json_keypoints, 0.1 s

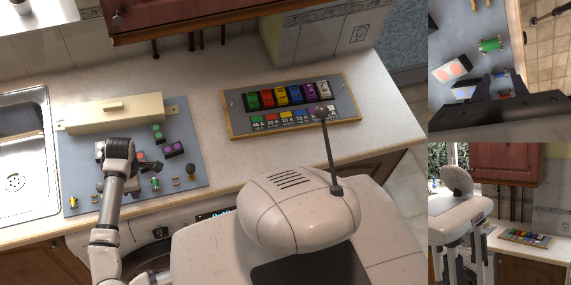R 562 263 31, 1 0 -100, -100 7 -1, 42. Base. Camera -58 200 1252, 49 -14 -86, -30 -95 -1
{"arm": {"points": [561.5, 263.1, 151.1, 593.3, 260.6, 31.3, 531.6, 264.8, 30.8]}, "base": [0.0, 0.0, 0.000]}

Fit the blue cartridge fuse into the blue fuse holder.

{"arm": {"points": [561.6, 263.1, 151.2, 586.3, 261.0, 31.4, 538.6, 264.3, 31.0]}, "base": [0.1, 0.0, 0.000]}
